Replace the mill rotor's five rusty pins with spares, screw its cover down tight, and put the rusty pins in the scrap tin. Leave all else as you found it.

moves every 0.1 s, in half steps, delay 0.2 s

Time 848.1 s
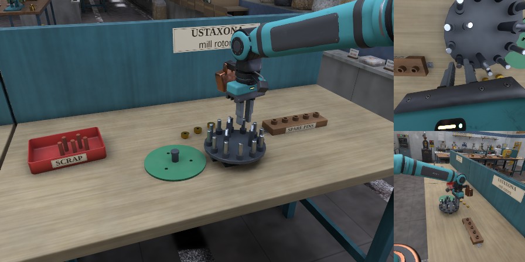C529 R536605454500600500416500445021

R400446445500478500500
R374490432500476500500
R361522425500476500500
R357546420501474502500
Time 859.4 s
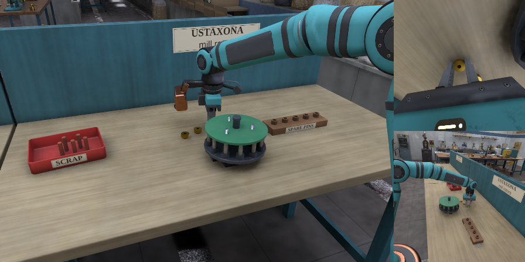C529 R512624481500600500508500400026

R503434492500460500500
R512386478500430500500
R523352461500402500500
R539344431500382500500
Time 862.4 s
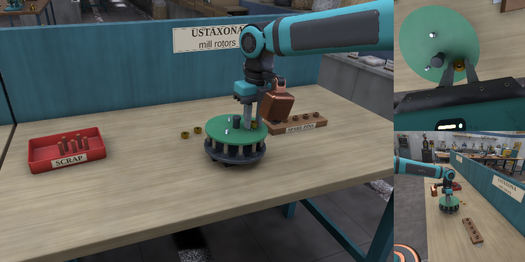C529 R539599435500600501592499539026

R500502500500630500500
R500502500501646502500
R500502500501652502500
R499502498501654502500
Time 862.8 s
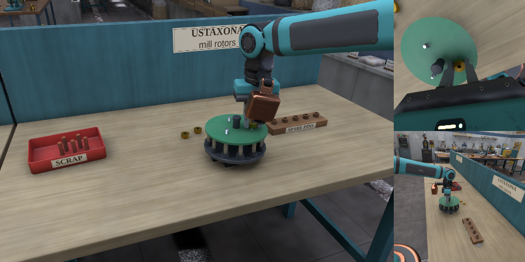C529 R539599435500600500600500497025

R501502497501654502500
R501502497501654502500
R501502497500654500500
R501502497500654500500
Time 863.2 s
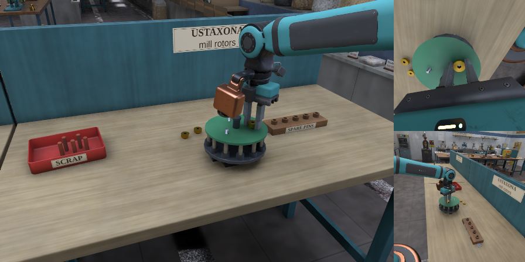C529 R538599435500600500567500426025

R501502497500654500500
R501502497500654500500
R501502497500654500500
R501502497500656500500
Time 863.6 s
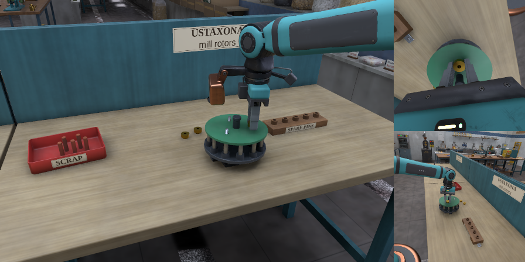C529 R538599435500600500492500400025

R503502496500656500500
R503502496500656500500
R501502497500654500500
R500502496500654500500
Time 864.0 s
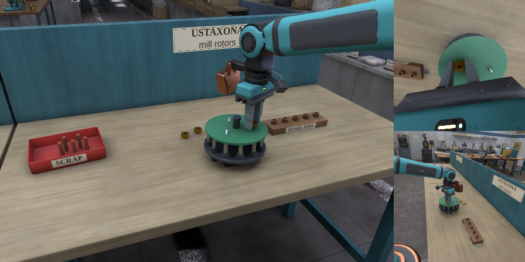C529 R539599435500600500422500438025

R500502496500654500500
R500502496500654500500
R500502496500654500500
R500502496500654500500
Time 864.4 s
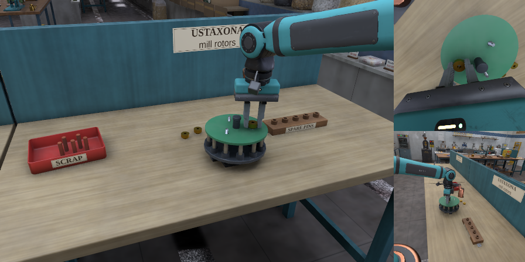C529 R539599435500600500401500514025

R500502496500654500500
R500502496500654500500
R498502496500654500500
R498502496498656501500
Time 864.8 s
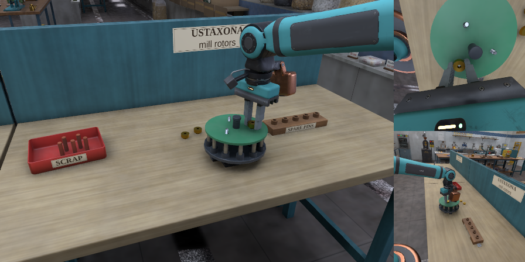C529 R539599435500600500434500575025

R498502496498656501500
R498502496498656501500
R498502496500614500510
R499502498500528500508
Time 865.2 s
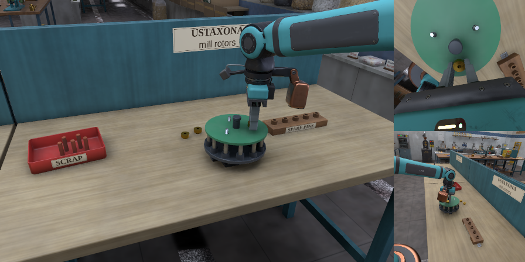C529 R539599435500600500520500598025

R499500498500442500500
R502496499498382501500
R501496497498356501500
R501498497500350500500
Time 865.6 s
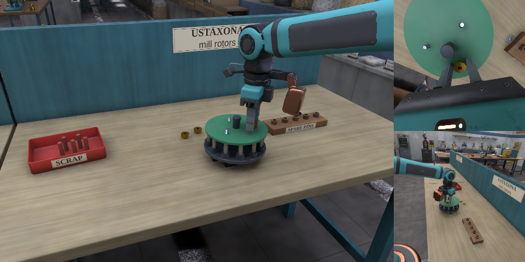C529 R538600435501600500536500593033

R501498497501348502500
R501498497501346502500
R502496499500346500500
R502498499500346500500
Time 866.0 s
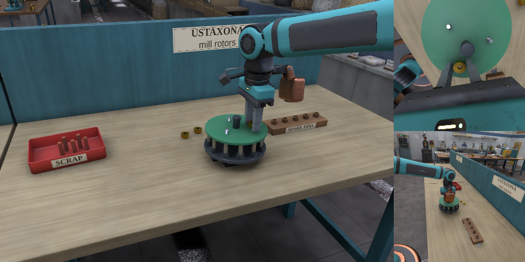C529 R538600435500600500459500591033

R502498499500348500500
R501498497500348500500
R501498497501348502500
R501498497501346502500
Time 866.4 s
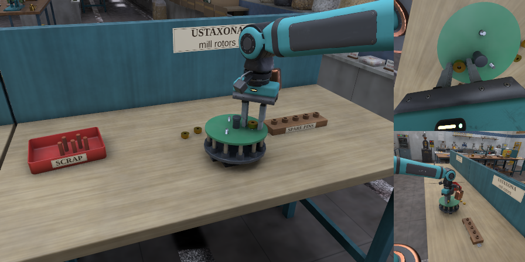C529 R539600435500600500405500532033

R502498499501346502500
R502496499500346500500
R502496499500346500500
R501496497500348500500
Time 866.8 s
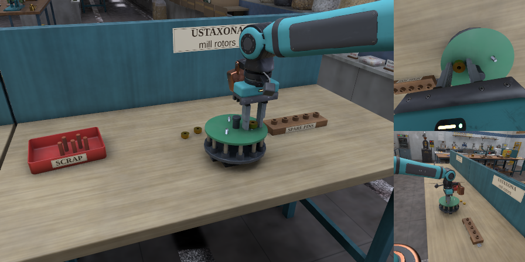C529 R539600435500600500412500453033

R501498497500348500500
R501498497500348500500
R502498499500346500500
R502498499500346500500
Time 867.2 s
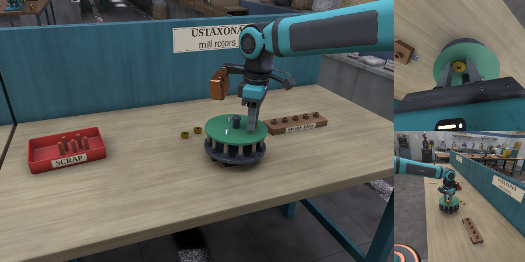C529 R539600435500600500473500404033

R502498499500346500500
R502498499500348500500
R500496500500348500500
R500496500500348500500
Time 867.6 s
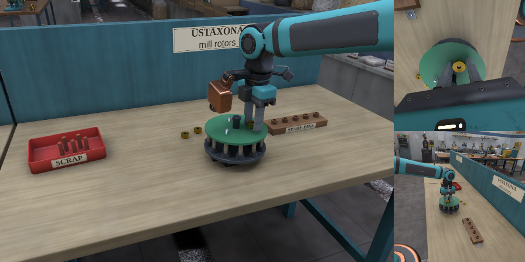C529 R539600435500600501552500415033

R499496498500346500500
R501498497499346498500
R501498497499352498467
R502498499499420498500
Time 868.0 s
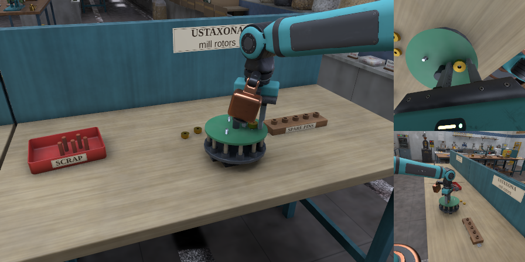C529 R538600435500600501598501479033

R500498500500508500500
R499498498500590500500
R499498498500632500500
R499498498500650500500
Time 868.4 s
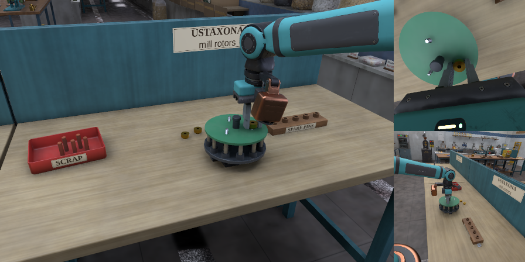C529 R539600435500600500599500517027

R500498500500654500500
R502498499500654500500
R502498499500654500500
R502498499500654500500
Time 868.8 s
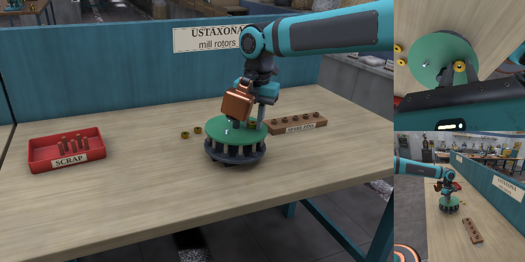C529 R539600435500600500583500444027

R501498497500654500500
R501498497500654500500
R501498497500654500500
R501498497500652500500
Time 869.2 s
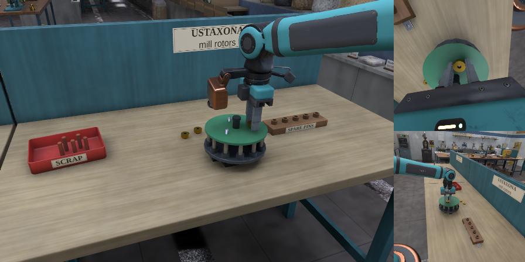C529 R538600435500600500515500401027

R501498497500652500500
R501498497500652500500
R501498497500654500500
R501498497500654500500
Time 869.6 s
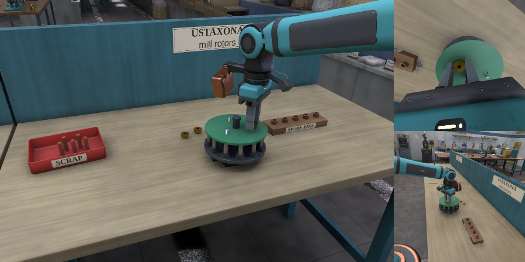C529 R538600435500600500439500421027

R501498497500654500500
R500498496500654500500
R500498496500652500500
R500498496500652500500
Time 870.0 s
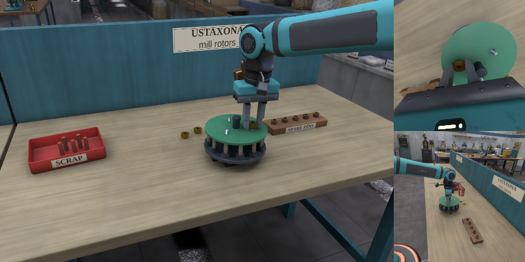C529 R539600435500600500400500490027

R500498496500652500500
R500498496500654500500
R500498496500654500500
R498498496500654500500
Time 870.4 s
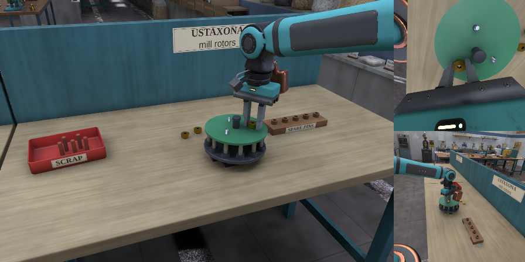C529 R539600435500600500424500565027

R498498496500652500500
R498498496500652500500
R498498496500652500500
R498498496500640500500
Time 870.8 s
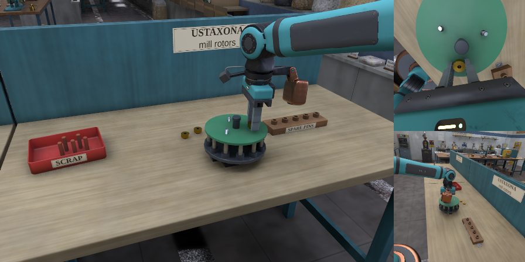C529 R539600435500600500496500600027

R499498498500600500500
hold
R499498498500522500500
hold
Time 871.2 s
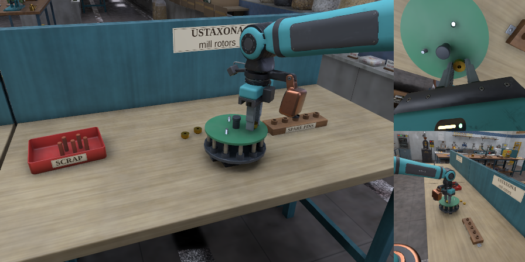C529 R539600435500600500560500580027

hold
hold
R501498497
hold
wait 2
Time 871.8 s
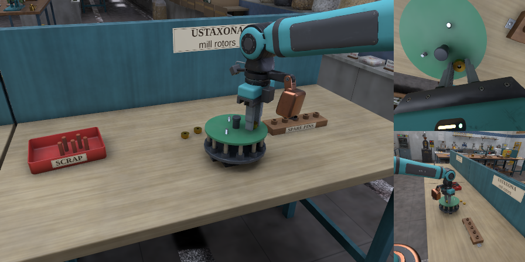C529 R539600435500600500565500576027

R499498498500454500510
R499498498500408500506
R499498498500368500500
R500498500500354500500
R502498499500350500500
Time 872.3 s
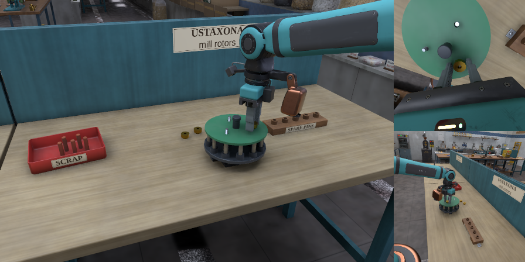C529 R539600435500600500543500590033

R502498499500348500500
R501498497500346500500
R501496497502346499500
R501496497503346501500
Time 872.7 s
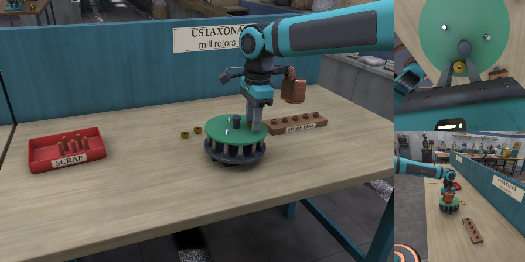C529 R539600435500600499466501594033

R501496497501348502500
R501498497500348500500
R502498499500348500500
R502498499500346500500
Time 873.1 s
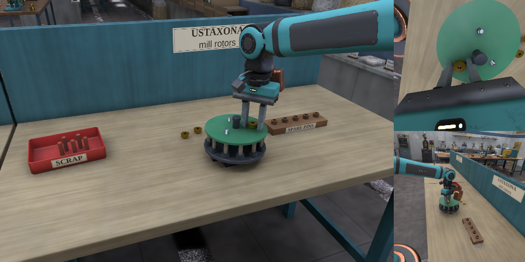C529 R539600435500600500408500540033

R502498499500346500500
R501498497500346500500
R501498497500348500500
R501498497500348500500
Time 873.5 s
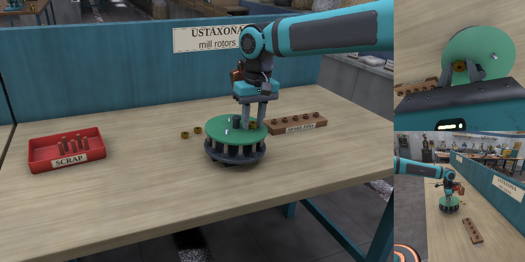C529 R539600435500600500408500460033

R502496499500348500500
R502498499498346501500
R502498499498346501500
R502498499498346501500
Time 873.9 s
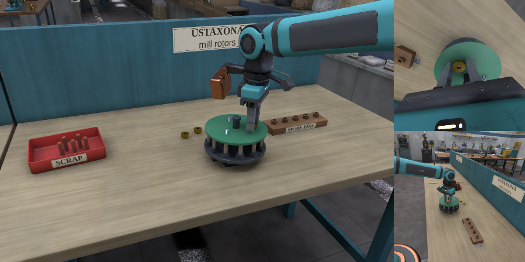C529 R539600435501600500456501410033

R500498500500348500500
R499496498500348500500
R499496498500348500500
R501496497500346500500
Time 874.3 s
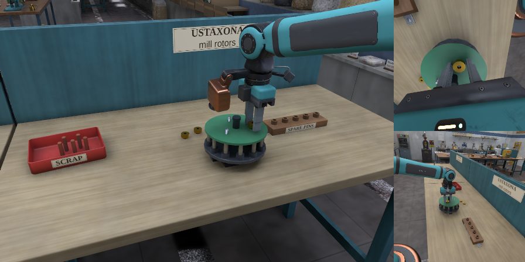C529 R539600435500600500545500411033

R502498499500346500500
R502498499500346500500
R502498499500348500500
R501498497500388500467
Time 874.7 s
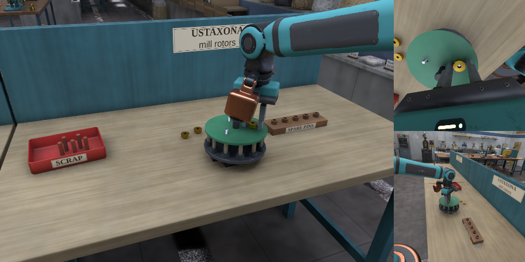C529 R539600435500600500596500471033

R501498497500474500500
R501498497500560500500
R501498497499618498500
R501498497500644500500
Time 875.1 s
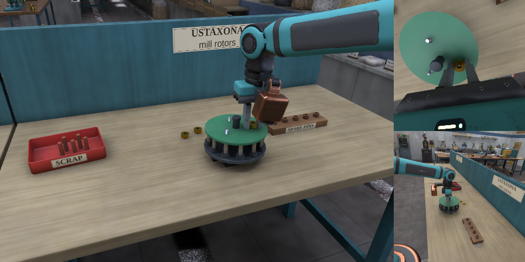C529 R539600435500600500598500521026

R501498497500650500500
R501498497500652500500
R501498497500652500500
R501498497500654500500
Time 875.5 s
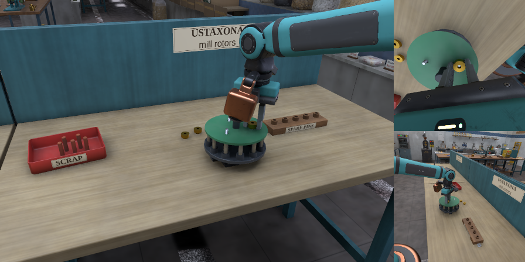C529 R539600435500600500587500450026

R501498497500654500500
R501498497500654500500
R501498497500652500500
R501498497501652502500
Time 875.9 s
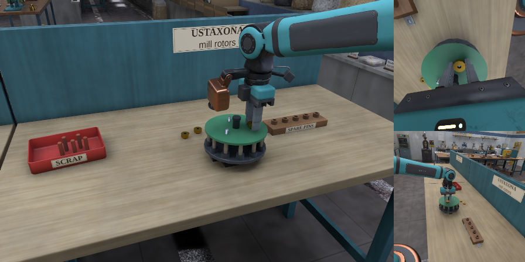C529 R539600435500600500523500403026

R501498497501652502500
R501498497501654502500
R501498497500654500500
R501498497500654500500
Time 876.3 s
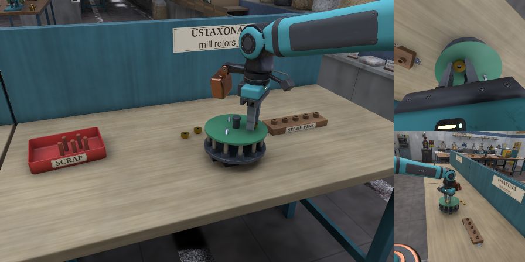C529 R539600435500600500446500416026

R501498497500654500500
R501498497500654500500
R501498497500654500500
R501498497501652502500
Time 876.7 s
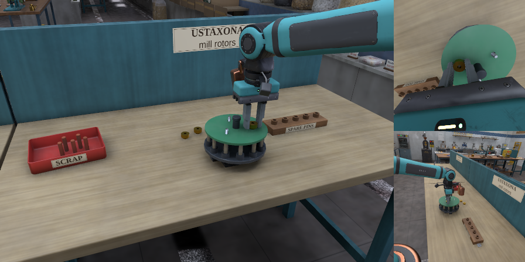C529 R539600435500600500402500482026

R501498497501652502500
R501498497501652502500
R501498497500654500500
R501498497500654500500
